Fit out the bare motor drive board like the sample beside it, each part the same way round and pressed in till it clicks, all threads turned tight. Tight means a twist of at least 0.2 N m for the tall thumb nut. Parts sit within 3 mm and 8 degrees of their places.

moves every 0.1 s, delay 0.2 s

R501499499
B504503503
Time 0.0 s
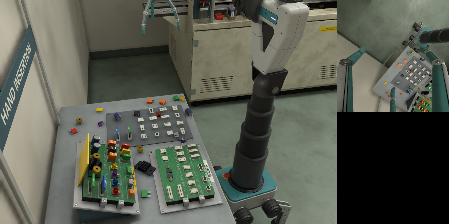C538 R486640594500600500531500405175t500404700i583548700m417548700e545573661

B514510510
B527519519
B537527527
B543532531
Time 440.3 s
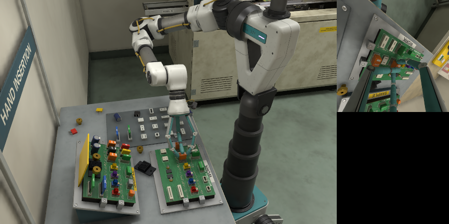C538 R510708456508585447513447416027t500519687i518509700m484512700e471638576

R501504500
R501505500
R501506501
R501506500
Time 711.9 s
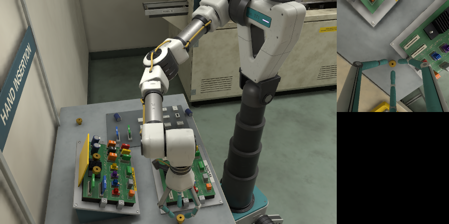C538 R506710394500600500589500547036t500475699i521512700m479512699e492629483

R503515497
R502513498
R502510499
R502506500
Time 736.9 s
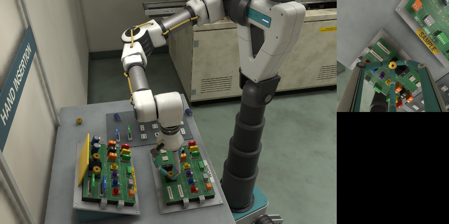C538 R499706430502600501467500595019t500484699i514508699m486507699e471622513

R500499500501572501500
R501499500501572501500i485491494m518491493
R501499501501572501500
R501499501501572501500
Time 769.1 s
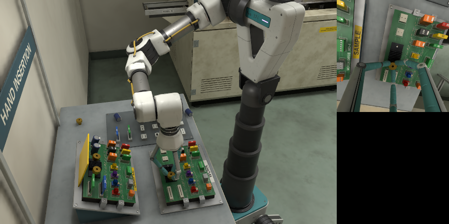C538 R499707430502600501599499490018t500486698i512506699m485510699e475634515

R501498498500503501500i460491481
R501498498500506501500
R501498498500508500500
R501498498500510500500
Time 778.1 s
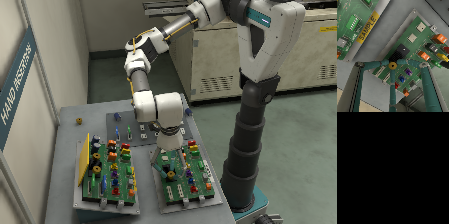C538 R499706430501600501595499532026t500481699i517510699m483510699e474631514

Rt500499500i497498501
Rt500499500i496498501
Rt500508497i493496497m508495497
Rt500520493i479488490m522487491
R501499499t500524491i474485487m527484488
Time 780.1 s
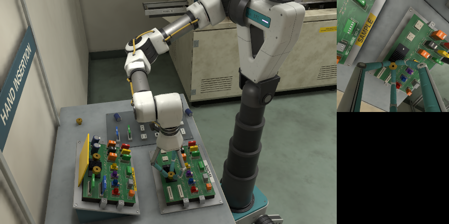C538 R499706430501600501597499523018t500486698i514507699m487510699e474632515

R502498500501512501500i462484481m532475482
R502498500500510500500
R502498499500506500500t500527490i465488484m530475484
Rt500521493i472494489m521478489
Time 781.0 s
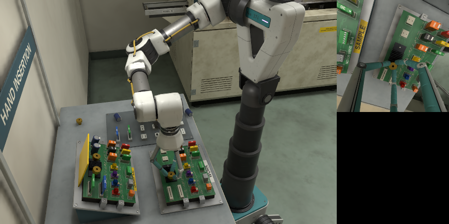C538 R499706430501600501600499505018t500486699i513505699m487512699e474633515

R502499499500504500500i461490482m531469481
R502498499500507500500
R502498499500510500500t501529488i460491482m530468481
R502498499500511500500
R501498499500511500500t501529488i460493482m530467480
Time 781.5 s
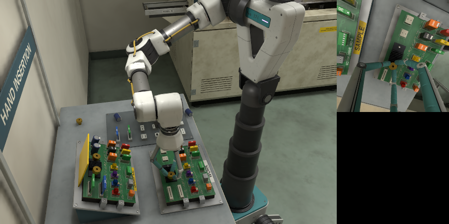C538 R499706430501600501600499501018t500486698i513505699m487512699e475634515

R501498499500510500500
Rt501529488i460494482m529465480
hold
Rt501529488i459495482m528464480
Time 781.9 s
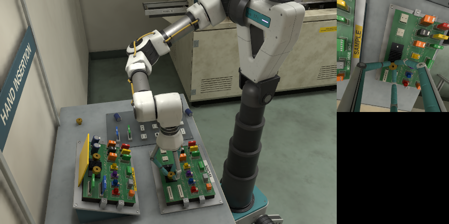C538 R499706430501600501599499490017t500486698i513504699m488513699e475634515

hold
Rt501529488i458496482m528463480
hold
Rt501529488i458497482m528462479
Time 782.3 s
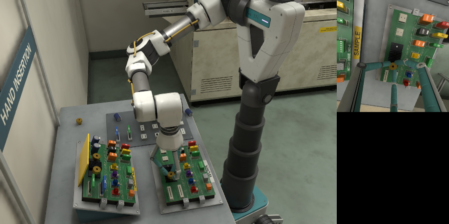C538 R499706430502600501599499488017t500486698i513505699m487512699e475635515

R501498498500503501500
R501498498500506501500
R501498498500509501500t501528488i458498482m528461479
R501498498500511500500
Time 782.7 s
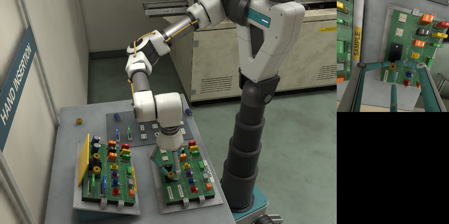C538 R499706430501600501599499487017t500486698i512505699m487512699e475635515

R501499498500510500500
Rt501529488i458500482m527460479
Rt501528488
Rt501528488i458501482m526459478
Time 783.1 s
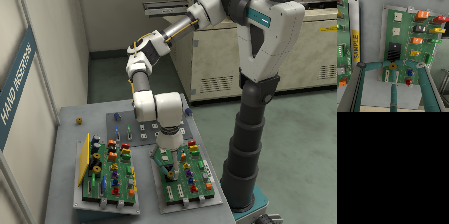C538 R499707430501600501598499478017t500486698i513505699m487512699e475635515

Rt501528488
Rt501528488m526458478
R501499499500500500500t501528488
Rt501528488
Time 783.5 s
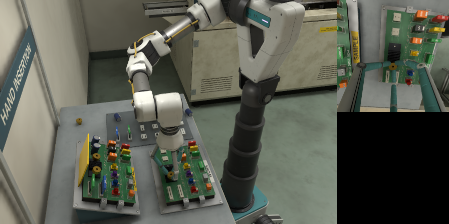C538 R499707430501600501597499477018t500486698i512506699m486512699e475635515

Rt501528489i459500483
Rt501528489m528459478
Rt501523491i468495487m526468483
Rt500509497i488499496m510488495
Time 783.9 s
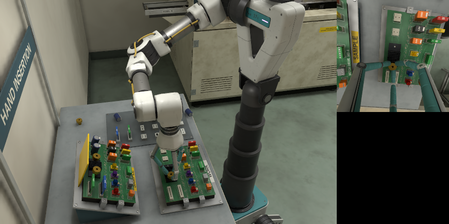C538 R499707431502600501598499478018t500486698i511507698m484511699e475635515

Rt500499500i501500500m500501500
Rt500499500i501501500m499500500
Rt500499500i501502500m498500500
Rt500499500i500502500m497500500
Rt500496500i503504500m495501500
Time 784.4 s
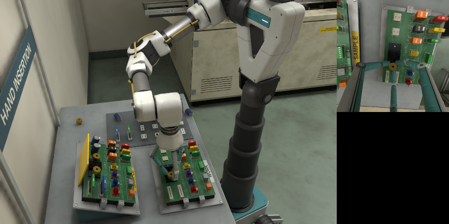C538 R499706430502600501597499477022t500484698i514507699m484513699e475635515

Rt500494500i505504500
Rt500495501i506504500m498500500
Rt500497501i503501500m500499500
hold
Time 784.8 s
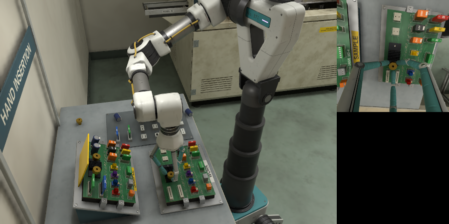C538 R499706430502600501597499477030t500480699i517511699m479513699e475635515

Rm501499500
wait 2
R501482499500501500500
R500464499
R494446504500502501500
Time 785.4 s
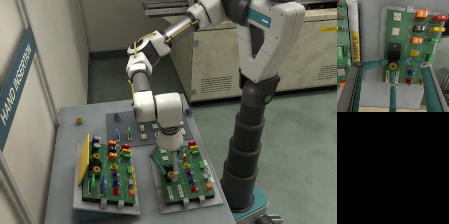C538 R499707430501600501597499477034t500477699i520512699m480512699e475635515

R486441512501502501500
R471455526502503503500
R456474539502504503500
R446493549502505504500
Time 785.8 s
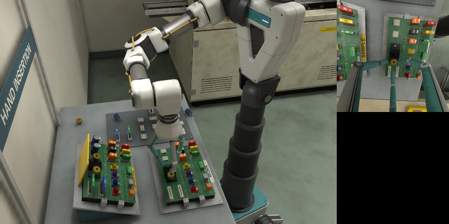C538 R497693431501600501597499475034t500477699i520512699m480512699e472629516

R442503554502505504500
R441509555503505504500
R441512554503505504500
R441513554503506505500
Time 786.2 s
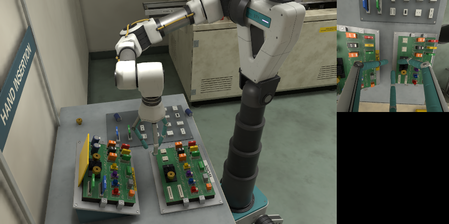C538 R481688445497600503595503471034t500477699i520512699m480512699e467625530

R441513554502506505500
R441513554502505505500
R441513554502505505500
R441513554502505505500
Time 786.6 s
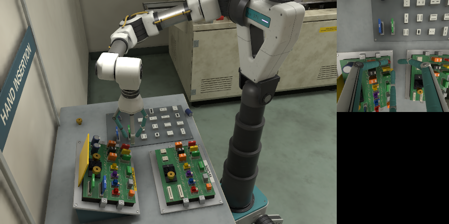C538 R461692462493600506593509465034t500477699i520512699m480512699e465623547

R441513554502505505500
R441513554502505505500
R441513554502506505500
R441513554502506505500
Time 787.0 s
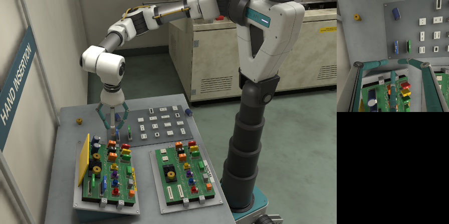C538 R441697480489599508591514460034t500477699i520512699m480512699e466621561

R441513555502506506500
R441513554502505506500
R442513553501505506500
R446512549501504505500
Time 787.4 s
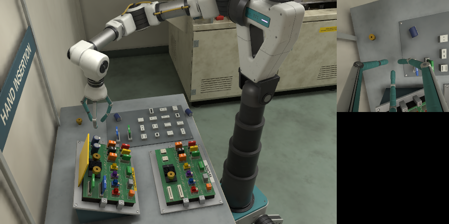C538 R421701497484598511587519455034t500477699i520512699m480512699e468620571

R453511544501504504500
R465513533501503504500
R477516522
R489513511
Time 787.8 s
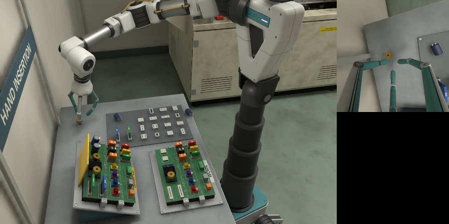C538 R403706513480597513584523451034t500477699i520512699m480512699e469619575

R496507504
hold
hold
hold
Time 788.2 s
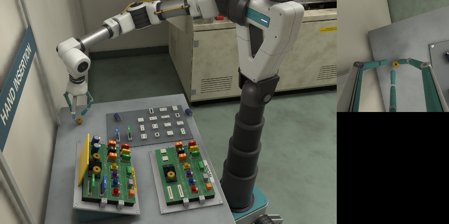C538 R397710519478597513582525449034t500477699i520512699m480512699e470621575

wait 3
R502498499
hold
hold
Rt500513498i503502500m497501500
Rt500519494
Rt500519494
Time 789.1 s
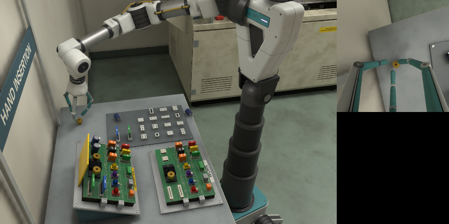C538 R397710519478597513582526449034t500477699i520512699m480512699e470621575

Rt500518492
Rt500515494
Rt500514494
Rt500512496
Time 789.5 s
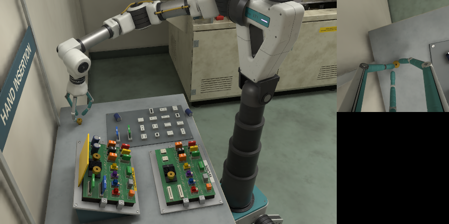C538 R397710519478597513582526449025t500503691i523514699m477513699e470621575

Rt500511496
Rt500511496
Rt500508497
hold
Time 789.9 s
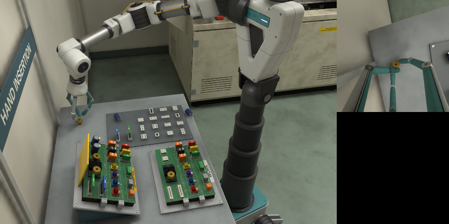C538 R397710519478597513582526449036t500519685i523514699m477513699e470621575

hold
R501503500
R500508501
R500513501
R500514501
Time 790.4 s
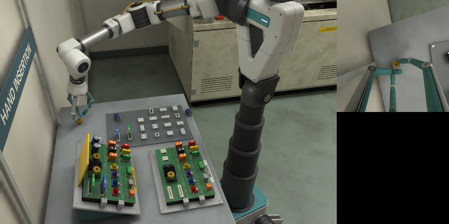C538 R396710519478597513582526449040t500526683i523514699m477513699e470621575

R500512501
R500508501
R501505500
hold
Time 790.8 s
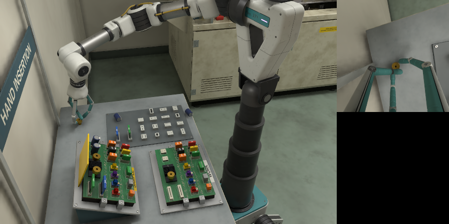C538 R396715519478597514582526449040t500526683i523514699m477513699e470623574

hold
hold
hold
Ri495497501m505497501
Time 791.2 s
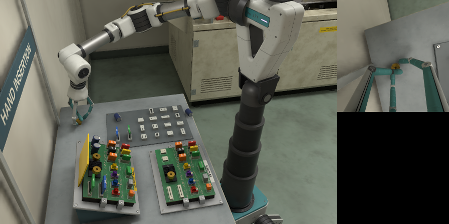C538 R396717519478597514582526449040t500526683i523514699m477513699e470623574

hold
Ri495497501m506497501
Ri494496500m506497500
Ri495497499m505497499
R501498500i492496498m508496498
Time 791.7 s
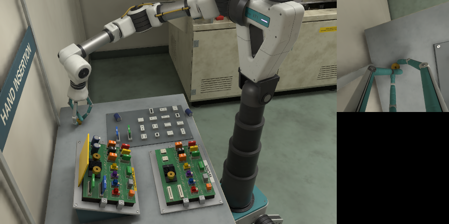C538 R396717519478597513582526449032t500526683i519511700m482510700e470623574

Ri490496498m511495497
Ri489496497m511497497
Ri488498497m512499497
Ri487499497m513501497
